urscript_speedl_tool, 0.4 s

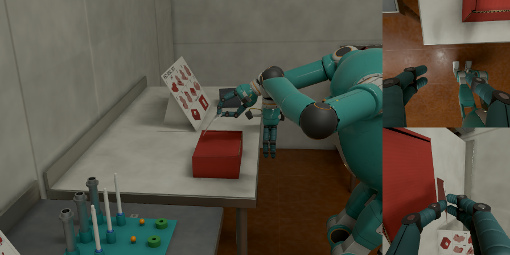R 89 547 1604, -80 58 12, -58 -81 9, 0, tips 0 -7 145, 12 8 146, -12 7 146. L 235 603 1376, 0 100 -1, 25 1 97, 68, tips 0 43 145, 12 -42 147, -12 -42 146. Base. Camera 1548, -2 35 94, 100 5 0

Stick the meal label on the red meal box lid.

speedl(in_tool([-0.002, -0.021, 0.014, 0.00, 0.00, 0.00]), a=5) # right
rq_move(255) # right
set_thumb([0.000, 0.000, 0.000]) # right
set_index([0.000, 0.000, 0.000]) # right
set_middle([0.000, 0.000, 0.000]) # right
speedl(in_tool([0.057, 0.022, -0.003, 0.00, 0.00, -0.02]), a=5) # left
rq_move(150) # left
set_thumb([0.000, -0.029, 0.000]) # left
set_index([0.000, 0.031, 0.000]) # left
set_middle([0.000, 0.029, 0.000]) # left
set_base([0.000, 0.000, 0.000])
